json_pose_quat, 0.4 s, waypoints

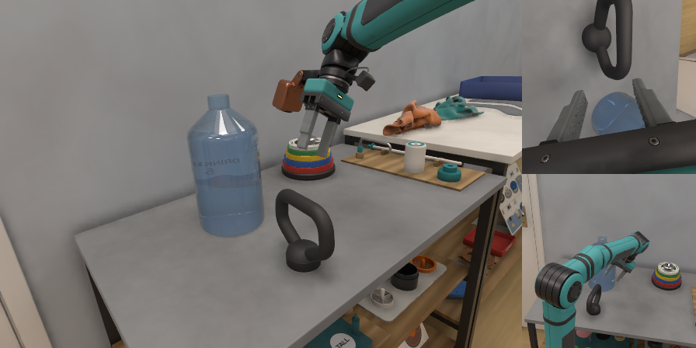R 576 118 207, -22 43 -87, -41 77 49, 56. Base. Camera -13 358 394, 91 -20 -35, -24 -97 -7
{"arm": {"position": [0.576, 0.118, 0.207], "rotation": [0.058, 0.231, -0.940, -0.245], "gripper": 0.056}, "base": [0.000, 0.000, 0.000]}

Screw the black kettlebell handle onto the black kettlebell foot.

{"arm": {"position": [0.509, 0.140, 0.180], "rotation": [0.039, 0.133, -0.945, -0.296]}}
